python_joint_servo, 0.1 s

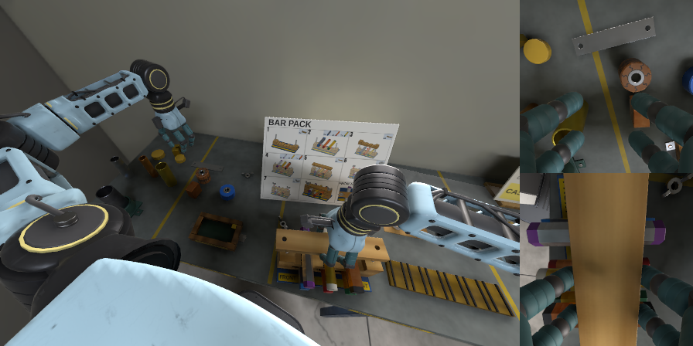R joints 85 30 -86 126 87 -93 72, 324 -42 147, 1 1 -100, 92 40 1, 43, tips 18 -29 130, 19 30 131, -19 31 131, -19 -29 131. L joints 67 91 -62 97 91 -95 96, 401 511 181, 0 0 -100, 1 -100 0, 38, tips 19 27 131, 19 -26 131, -19 -27 131, -19 27 132. Torso joints 733. Base. Head 29 50. Camera 121 39 579, 57 31 -76, 48 -88 0
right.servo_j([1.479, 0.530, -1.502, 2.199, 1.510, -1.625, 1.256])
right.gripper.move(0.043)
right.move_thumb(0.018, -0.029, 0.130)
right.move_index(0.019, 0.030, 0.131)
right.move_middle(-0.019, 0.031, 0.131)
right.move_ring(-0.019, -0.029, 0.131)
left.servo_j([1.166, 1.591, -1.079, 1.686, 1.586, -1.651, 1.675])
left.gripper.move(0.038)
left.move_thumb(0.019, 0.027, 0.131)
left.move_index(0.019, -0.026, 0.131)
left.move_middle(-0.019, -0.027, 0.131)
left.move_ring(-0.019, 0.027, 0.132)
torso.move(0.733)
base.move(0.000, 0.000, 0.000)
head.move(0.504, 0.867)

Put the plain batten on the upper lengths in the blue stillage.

right.servo_j([1.461, 0.587, -1.517, 2.243, 1.489, -1.616, 1.243])
right.gripper.move(0.028)
right.move_thumb(0.018, 0.002, 0.118)
right.move_index(0.020, -0.018, 0.105)
right.move_middle(-0.018, -0.017, 0.105)
right.move_ring(-0.019, 0.017, 0.105)
left.servo_j([1.166, 1.590, -1.079, 1.684, 1.585, -1.650, 1.673])
left.move_thumb(0.019, 0.028, 0.131)
left.move_index(0.019, -0.027, 0.131)
